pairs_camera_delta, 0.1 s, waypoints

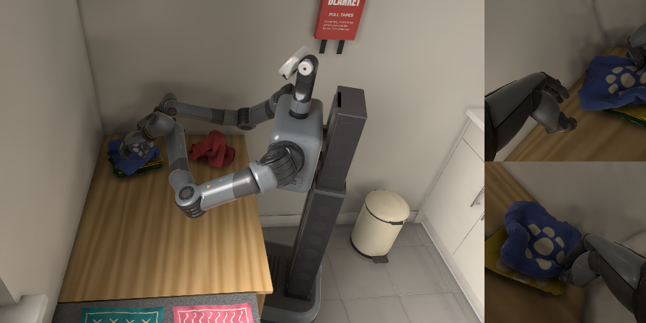R -447 -102 1765, -17 76 63, -93 8 -35, 2, tips 13 34 124, 24 51 125, 6 54 125, -13 49 122. L -429 -31 1525, -16 74 65, 97 23 -2, 44, tips 17 -16 123, 26 -77 124, 6 -77 124, -15 -77 121. Base. Camera 1156, 8 -76 -65

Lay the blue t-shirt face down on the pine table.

R: position x=+0 y=+0 z=+0 rotation rx=+0.0 ry=+0.0 rz=+0.0 grip=-2 thumb thumb_x=+8 thumb_y=+35 thumb_z=-16 index index_x=-2 index_y=-22 index_z=-11 middle middle_x=+0 middle_y=-10 middle_z=-5 ring ring_x=+0 ring_y=-2 ring_z=-1 | L: position x=+1 y=-2 z=+2 rotation rx=-0.2 ry=+0.2 rz=+0.3 grip=+4 thumb thumb_x=+0 thumb_y=+3 thumb_z=+0 index index_x=+0 index_y=-3 index_z=+0 middle middle_x=+0 middle_y=-3 middle_z=+0 ring ring_x=+0 ring_y=-3 ring_z=+0 | base forward=+0 left=+0 turn_left=+0.0
